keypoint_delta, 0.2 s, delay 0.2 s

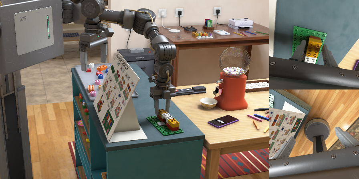R -143 441 1413, 0 100 0, -51 0 -86, 110. L 139 759 1702, 0 100 0, 93 0 38, 44. Base. Camera 803, 1 36 93, 100 -2 0

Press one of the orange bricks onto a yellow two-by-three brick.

R499499500500501500500501500 L499480501500500501500501501 B500500500
